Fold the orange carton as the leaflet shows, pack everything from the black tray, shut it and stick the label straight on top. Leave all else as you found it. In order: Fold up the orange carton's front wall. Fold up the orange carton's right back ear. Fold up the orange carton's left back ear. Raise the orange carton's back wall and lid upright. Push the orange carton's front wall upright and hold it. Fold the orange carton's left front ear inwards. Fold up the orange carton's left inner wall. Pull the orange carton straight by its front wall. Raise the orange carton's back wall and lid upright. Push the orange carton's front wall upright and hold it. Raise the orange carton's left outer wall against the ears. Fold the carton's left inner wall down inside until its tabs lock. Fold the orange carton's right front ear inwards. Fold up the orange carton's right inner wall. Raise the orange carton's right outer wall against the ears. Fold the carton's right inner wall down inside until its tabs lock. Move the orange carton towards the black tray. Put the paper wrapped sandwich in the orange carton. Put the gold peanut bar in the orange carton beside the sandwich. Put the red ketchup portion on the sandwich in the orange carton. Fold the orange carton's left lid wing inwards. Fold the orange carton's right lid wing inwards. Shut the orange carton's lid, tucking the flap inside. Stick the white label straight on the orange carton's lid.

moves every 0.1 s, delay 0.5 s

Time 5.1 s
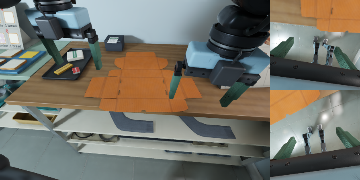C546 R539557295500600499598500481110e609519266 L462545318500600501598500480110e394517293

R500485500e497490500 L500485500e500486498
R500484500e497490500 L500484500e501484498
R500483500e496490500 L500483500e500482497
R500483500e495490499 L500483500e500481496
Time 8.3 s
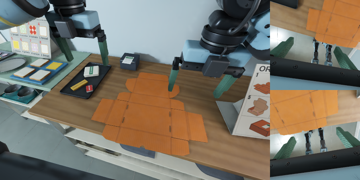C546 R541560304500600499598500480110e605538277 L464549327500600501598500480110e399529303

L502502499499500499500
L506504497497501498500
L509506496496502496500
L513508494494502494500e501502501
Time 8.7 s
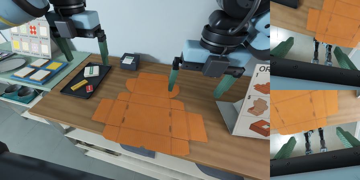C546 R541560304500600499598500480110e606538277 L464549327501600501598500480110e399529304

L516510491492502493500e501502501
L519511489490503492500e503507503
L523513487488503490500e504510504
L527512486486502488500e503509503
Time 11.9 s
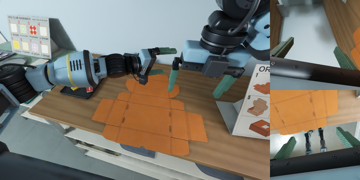C546 R541560304500600499598500480110e606538277 L535564354593512533481596519110e411558310

L486528488472488511500e505501501
L486524485475489511500e505500501
L486521482477490511500e505501501
L486518481478491510500e504501501
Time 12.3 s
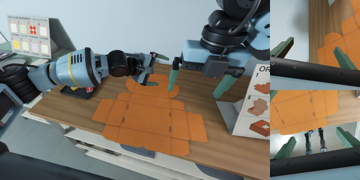C546 R541560304500600499598500480110e606538277 L532578355582543537472587460110e413558310

L486516481480492510500e504501501
L487512481482493510500e504501501
L488509481484494509500e504501501
L488507482485495508500e503501501
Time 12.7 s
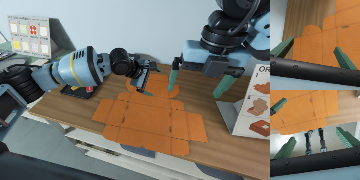C546 R541560304500600499598500480110e606538277 L526590350568568526471558424110e416560311

L489505484487496508500e503500501
L491504486490497507500e504500501
L493503488492498506500e503501500
L494502491493498505500
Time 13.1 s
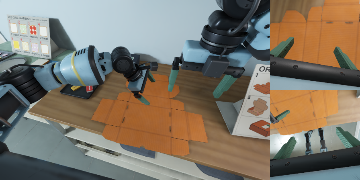C546 R541560304500600499598500480110e606538277 L520597341555583510475528407110e417560311

L495501493495498503500
L496501496497499502500
L498500498
hold
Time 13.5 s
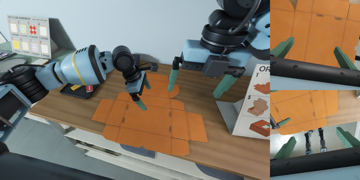C546 R541560304500600499598500480110e606538277 L516599334546589497478508403110e418560312

hold
hold
hold
R499500499500500501500
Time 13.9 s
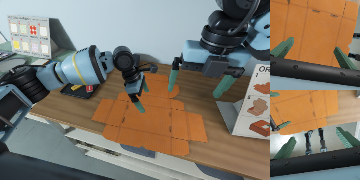C546 R541560304500600499598500481110e606538277 L514600332542591492480500402110e419561312

R496501499499501502500
R494502498498501503500
R491502496498501505500e502500499
R488502494497502507500e503499498
R486502493496503508500e502501499
R483502492495503510500e502502499
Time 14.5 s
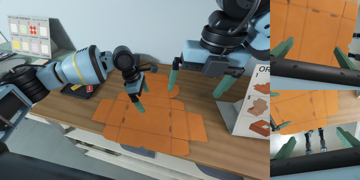C546 R541560304499600499598500480110e606538277 L514599332542591492480500402110e419560312

R481501491494504511500e502503499
R479499490493505512500e503502498
R477498488491506514500e503502498
R475496487490507515500e503502498 L500501500
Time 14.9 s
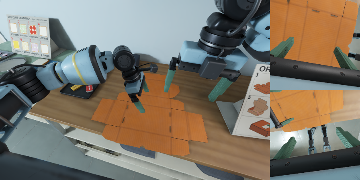C546 R537561302492600496597507478110e606538277 L514599332542591492480500402110e419560312

R473494486488508516500e504504498
R473490486486509516500e504505498
R472486487485510517500e505505497
R472482488483512518500e504504497
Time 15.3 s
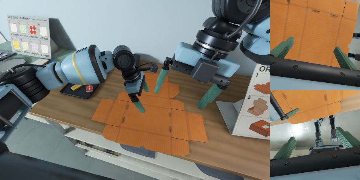C546 R529561298476596488594520471110e607539276 L514599332542591492480500402110e419560312

R473480489480513518500e506505496
R474476492478514518500e506505496
R476472495477515518500e504505497
R478469500475516518500e506506496
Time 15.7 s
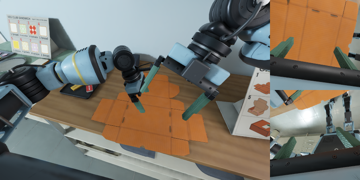C546 R517558292452585476583533455110e609540275 L514599332542591492480500402110e419560312

R481468506472516517500e506505496
R485467511470517517500e505506496
R489467518469518517500e506507495
R493469524467518517500e506506495
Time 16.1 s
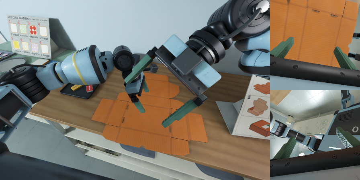C546 R504547287424556466558534426110e611542274 L514599332542591492480500402110e419560312

R497473531465518516500e507506495
R502479537464519515500e505507496
R507485542463520514500e506507495
R512493546462520514500e507506494
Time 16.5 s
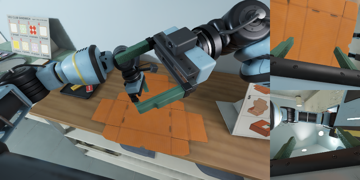C546 R496535290408524470533512406110e613544272 L514599332542591492480500402110e419560312

R516501548461520514500
R520511549461520513500
R523520547462520512500
R526529544461521511500
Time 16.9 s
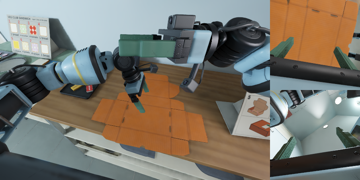C546 R495523303401492495508465407110e615546270 L514599332542591492480500402110e419560312

R529538539461521510500e505505495
R532544533463522509500e505508495
R532551526463522508500
R528555516463520507500
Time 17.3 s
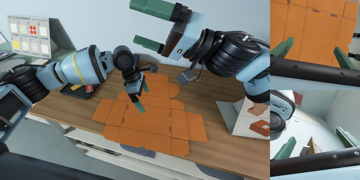C546 R501523324408481534496418443110e618548268 L514599332542591492480500402110e419560312

R517560504464517505500
R501560489464514502500
R487555475465510500500
R482546465467507499500
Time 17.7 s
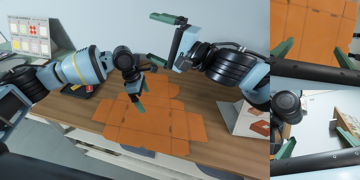C546 R514539341427499568501400500110e620550266 L514599332542591492480500402110e419560312

R485542460469506497500e485491513
R489536457472506495500e486490512
R492532454473505493500e485492512
R496529454475504491500e486494511
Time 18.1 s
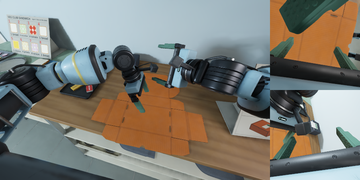C546 R521565343445536575515416552110e619552266 L514599332542591492480500402110e419560312

R500524455478504490500e486493510
R503520456480503489500
R505516459482503489500
R507512463485502489500
